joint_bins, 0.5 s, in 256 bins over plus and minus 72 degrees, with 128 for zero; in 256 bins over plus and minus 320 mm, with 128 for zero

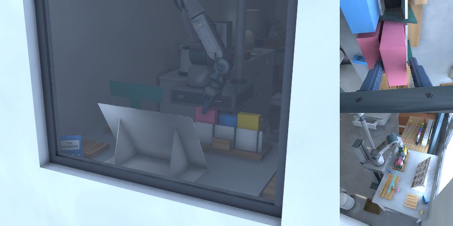R joints 1 36 47 137 -56 50 2, 320 141 954, 0 -34 -94, 100 1 0, 45. Torso joints 613. Base. Camera 2051 885 1507, -84 -45 -29, -47 88 -1

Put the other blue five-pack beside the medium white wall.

140 116 141 127 143 135 112 104 128 128 128 128
